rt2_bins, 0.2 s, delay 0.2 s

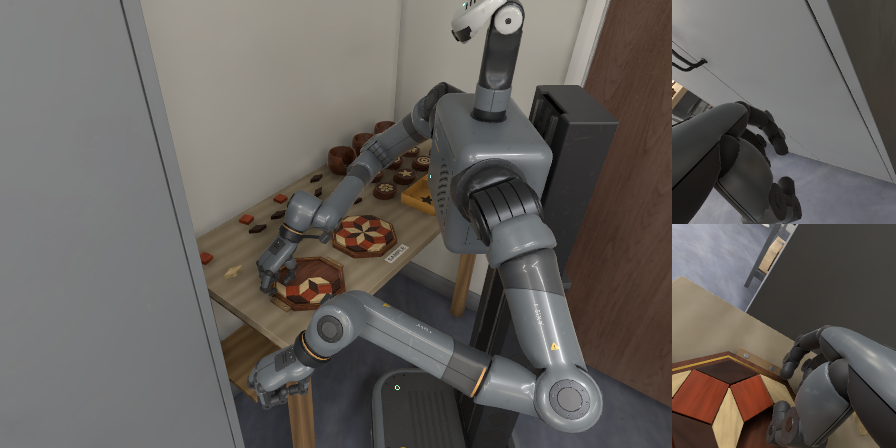R 496 -5 19, -1 1 -100, 76 64 0, 13, tips 17 26 108, 26 67 109, 6 44 74, -13 40 66. L 446 364 106, 0 1 -100, -98 -18 -1, 13, tips 17 -26 108, 26 -67 109, 6 -44 74, -13 -40 67. Base. Camera 331 872 868, 2 -80 -59, -100 -1 -1

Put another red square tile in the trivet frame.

0 143 119 142 128 128 129 195 128 124 129 129 132 128 128 128 128 128 128 128 128 128 128 128 128 128 221 128 128 128 128 128 128 128 128 128 128 128 128 128 128 128
